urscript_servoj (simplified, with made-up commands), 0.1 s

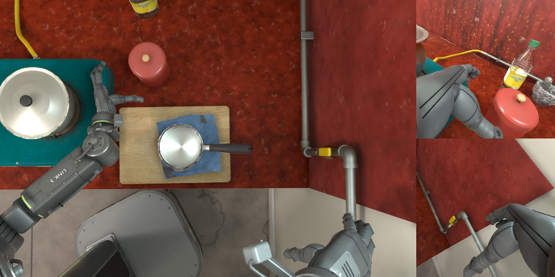R joints 133 8 -113 94 94 -68 84, 513 55 1197, 0 0 -100, 100 0 0, 81, tips 13 -10 103, 18 89 104, 3 90 105, -11 90 102, -24 88 86. L joints -29 11 18 104 -48 -47 151, 329 500 783, 79 29 -53, 35 -94 0, 81, tips 13 29 91, 18 -105 93, 4 -107 94, -11 -108 91, -24 -100 76. Torso joints 766. Camera 424 236 1700, 3 3 -100, 88 -47 1
right: servoj([2.3128, 0.1351, -1.9660, 1.6341, 1.6488, -1.1854, 1.4639])
right: rq_move(0)
right: set_thumb([0.013, -0.010, 0.103])
right: set_index([0.018, 0.089, 0.104])
right: set_middle([0.003, 0.090, 0.105])
right: set_ring([-0.011, 0.090, 0.102])
right: set_little([-0.024, 0.088, 0.086])
left: servoj([-0.5146, 0.1869, 0.3092, 1.8231, -0.8340, -0.8214, 2.6312])
left: rq_move(0)
left: set_thumb([0.013, 0.029, 0.091])
left: set_index([0.018, -0.105, 0.093])
left: set_middle([0.004, -0.107, 0.094])
left: set_ring([-0.011, -0.108, 0.091])
left: set_little([-0.024, -0.100, 0.076])
set_torso([0.766])

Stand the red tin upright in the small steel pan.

right: servoj([2.3121, 0.1347, -1.9662, 1.6328, 1.6489, -1.1852, 1.4631])
left: servoj([-0.4287, 0.1937, 0.2990, 1.7031, -0.8719, -0.7891, 2.6617])
left: set_thumb([0.013, 0.026, 0.093])
left: set_index([0.018, -0.104, 0.095])
left: set_middle([0.004, -0.103, 0.097])
left: set_ring([-0.011, -0.104, 0.093])
left: set_little([-0.024, -0.100, 0.075])
